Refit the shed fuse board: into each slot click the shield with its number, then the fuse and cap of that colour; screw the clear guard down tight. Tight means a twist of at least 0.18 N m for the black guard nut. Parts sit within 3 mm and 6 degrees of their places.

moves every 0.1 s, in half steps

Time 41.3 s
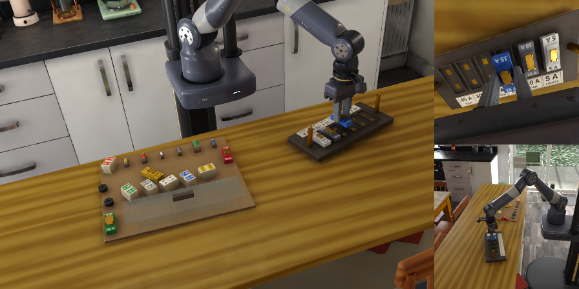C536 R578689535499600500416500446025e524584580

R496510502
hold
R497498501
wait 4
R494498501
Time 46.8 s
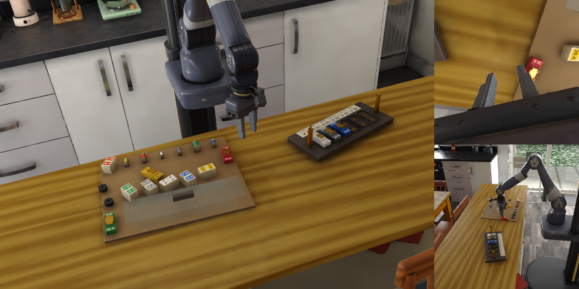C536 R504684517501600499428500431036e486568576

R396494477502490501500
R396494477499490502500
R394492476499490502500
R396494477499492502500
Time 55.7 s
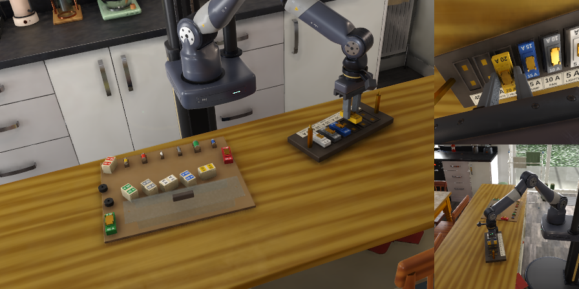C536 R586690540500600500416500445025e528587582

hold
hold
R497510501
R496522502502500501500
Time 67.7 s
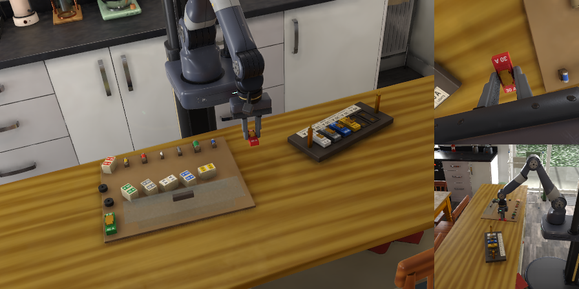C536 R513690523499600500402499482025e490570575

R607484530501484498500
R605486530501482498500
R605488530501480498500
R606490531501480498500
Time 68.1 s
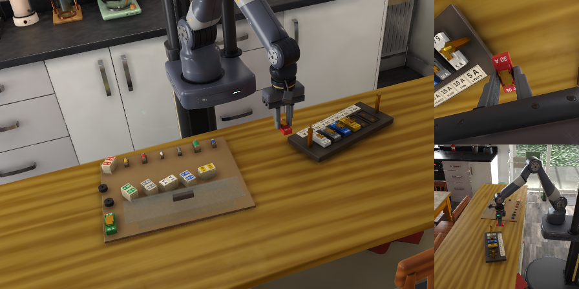C536 R537687530499600500405499468025e501570580

R606490531500480500500
R606488531500480500500
R605488530501480498500
R605490530499482497500
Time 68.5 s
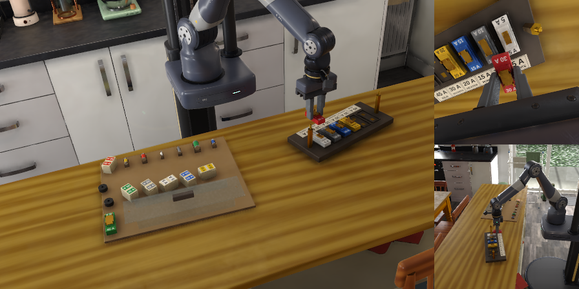C536 R561685537499600500411499454025e512574582

R603492529499484497500
R605494530500486500500
R600500530500490500500
R592506527501494498500
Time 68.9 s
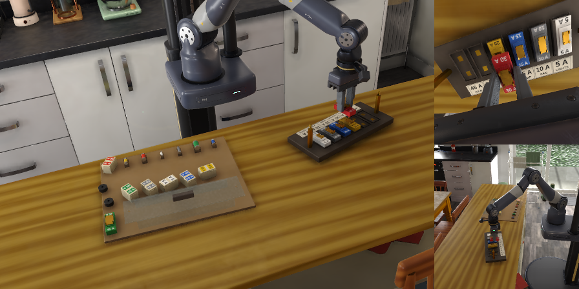C536 R584685543499600500416499446025e524581585

R577510522
R549518516
R525524509498500499500
R509518504
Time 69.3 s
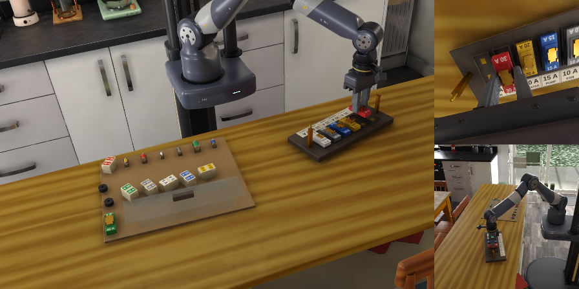C536 R594689546499600500416499445025e532589585

R502510501
hold
hold
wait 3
R494496501
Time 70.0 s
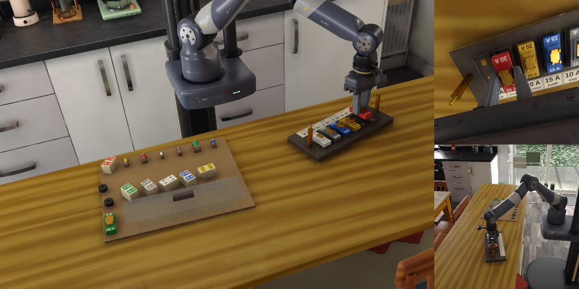C536 R595690546499600500416499446025e533590585

hold
R497498501
hold
hold
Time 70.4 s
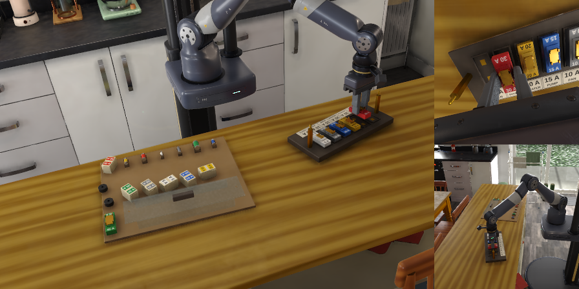C536 R594690546499600500416499446025e533589585

R497510501
R497520501501500498500
R498522503
R498520503
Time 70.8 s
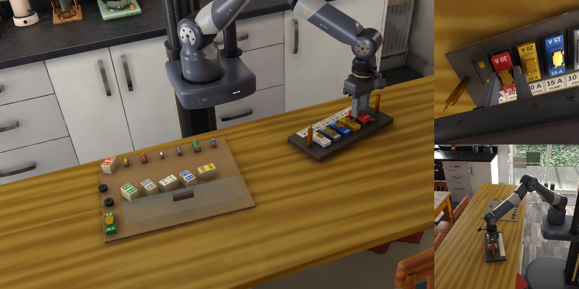C536 R594694546500600500416500446025e534591584

R499516502
R497510501
R497506501
R497508501
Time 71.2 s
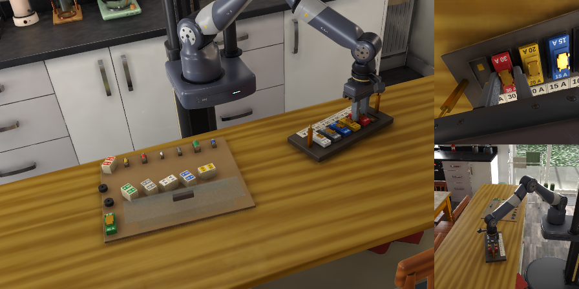C536 R594696546500600501416501446025e534592584

hold
hold
R497500501
R496494502
hold
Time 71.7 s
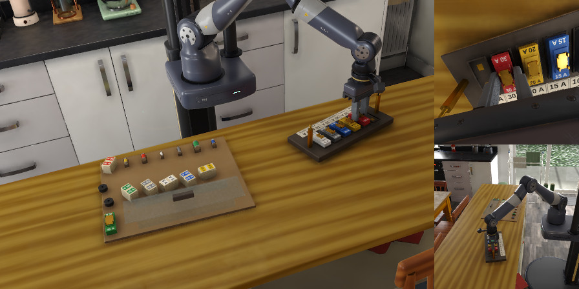C536 R594696546500600500416500446025e534592584

R497496501
R497500501
R497504501
R497506501
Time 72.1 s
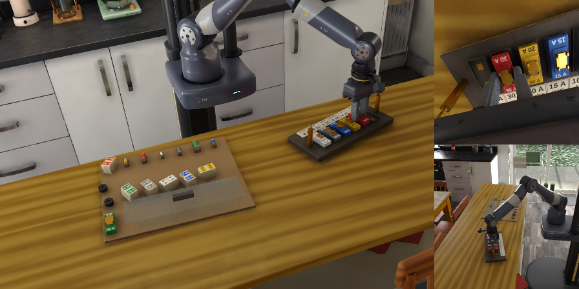C536 R594696546500600500416500446025e534592584

R497508501500500500500
hold
hold
R497500501
R498494499
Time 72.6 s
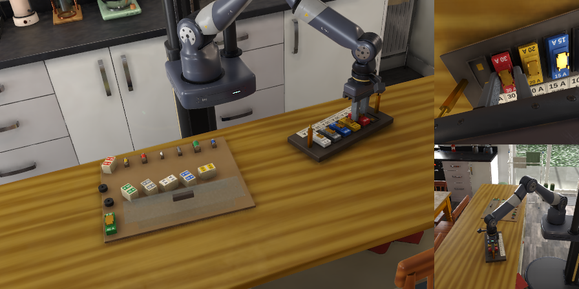C536 R594696546499600501416500446025e534592584

hold
hold
R499502502
R499504502
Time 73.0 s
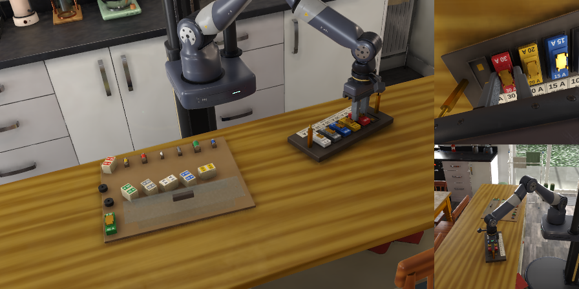C536 R594696546500600500416500446025e534592584

R497506501
R497506501
hold
hold
R498514503
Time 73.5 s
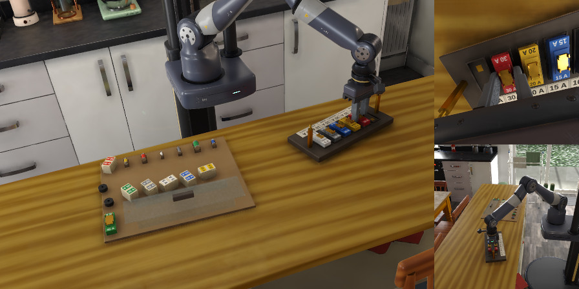C536 R594697546500600500416500446025e535593583

R498524503
R496532502
R496536502
R497536501
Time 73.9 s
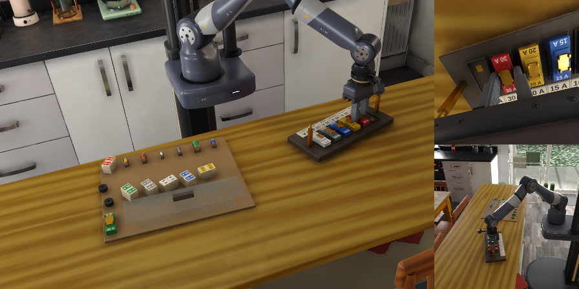C536 R594697546500600500416500445025e535593583

R497534501
R497522501
R497510501
R497502501
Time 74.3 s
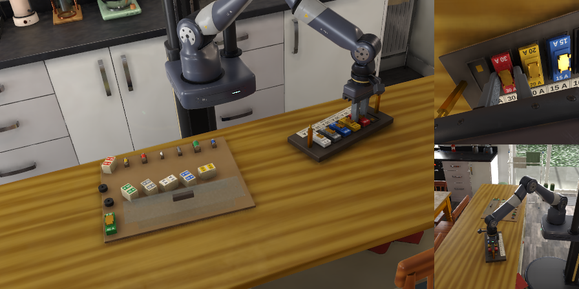C536 R594697546500600500416500445025e535593583

R497496501
R499494502
R499492502
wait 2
R497492501502500501510
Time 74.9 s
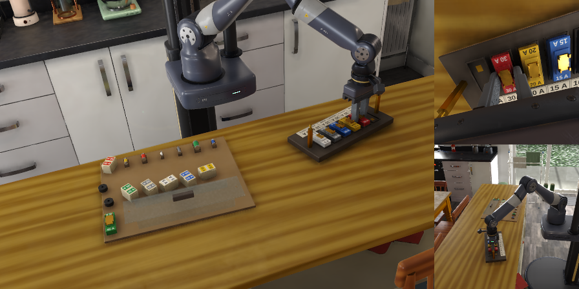C536 R594697546500600500416500445025e535592584

R497492501502500501505
hold
hold
R496492502
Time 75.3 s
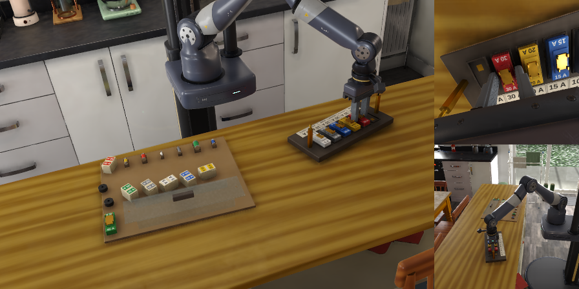C536 R594696546500600500416500445030e534592583

R496472502
R488450497
R474430488
R452428478500502500500
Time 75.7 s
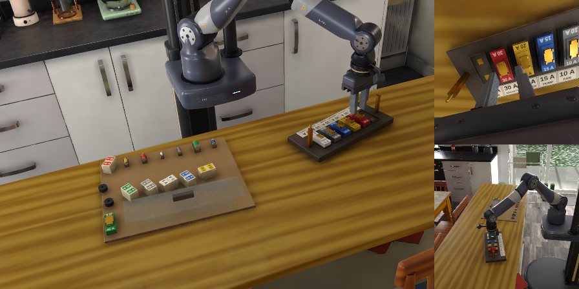C536 R592687544500600501416500445030e530587585

R429438466
R413456457498502499500
R404470454
R404482454498502499500
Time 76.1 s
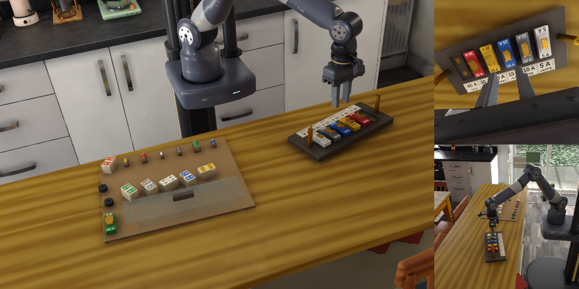C536 R574676536501600500415500447030e518577584

R403492451498504499500
R402498452497506501506
R402500452497506501500
R402500452497506501500
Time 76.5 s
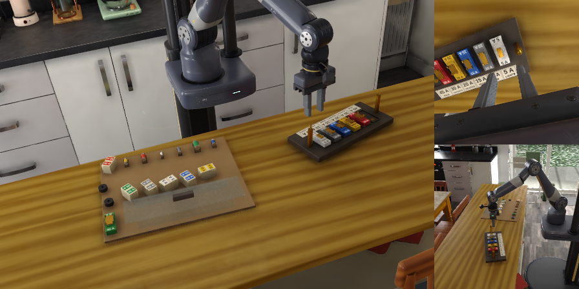C536 R553676525501600498413500450036e507572581

R403502451497506498500
R400502451497506498500
R402500452496508499500
R400502451496508499500
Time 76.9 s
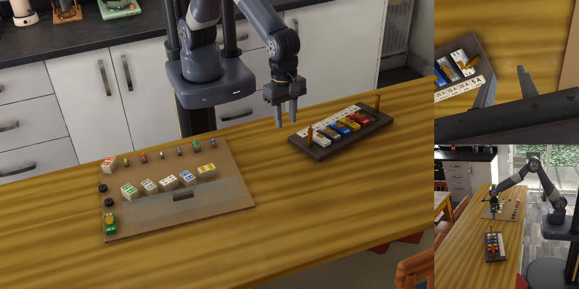C536 R532676514503600496411500455036e497570577

R403502451496508499500
R403502451496508499500
R402502452496508499500
R400502451496508499500
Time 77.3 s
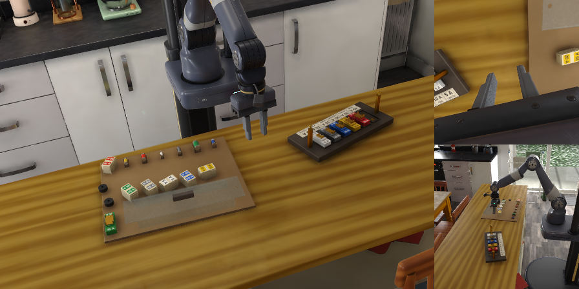C536 R510677503503600493408500460036e487571573

R402502452496508499500
R402502452496508499500
R402502452496508499500
R403502451496508499500
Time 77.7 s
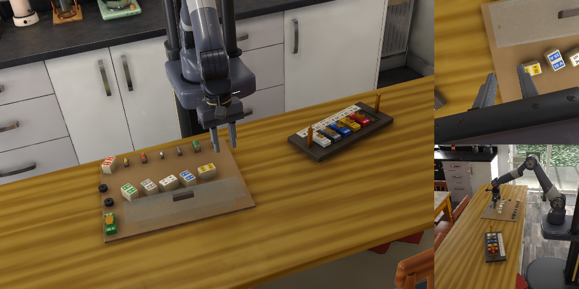C536 R489678492504599490406500466036e478573567

R405502452496506499500
R402502452496506499500
R400502451496506499500
R402502452496506499500
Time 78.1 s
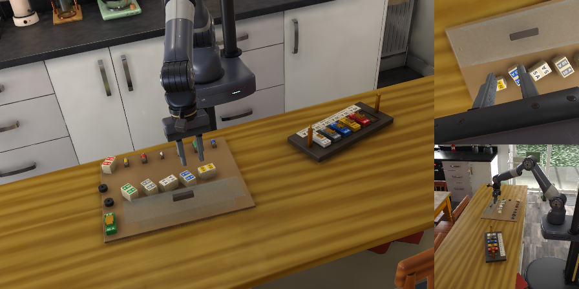C536 R467678480504599487405500470036e468579561

R404502454496506499500
R404502454496506499500
R404504454
R404506454497504501500
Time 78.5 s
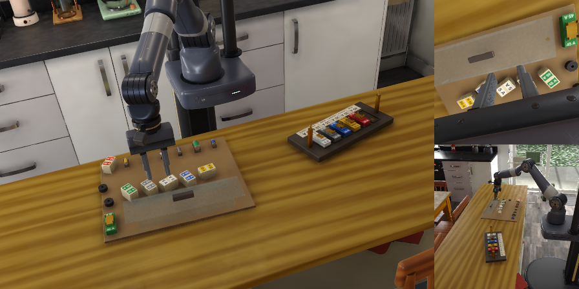C536 R446679470505599484404500474036e458587554

R404510454
R405516455
R409524457500502500500
R422530463
